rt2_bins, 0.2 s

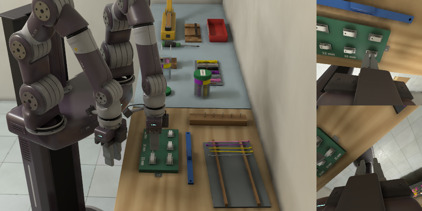R 306 -168 117, 0 0 -100, 0 -100 0, 24. L 338 13 71, 1 -2 -100, 50 -87 3, 5. Base. Camera 1016 -1020 920, -47 73 -49, 84 54 0

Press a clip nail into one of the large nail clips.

0 128 128 128 128 128 128 189 128 128 122 128 128 128 254 128 128 128
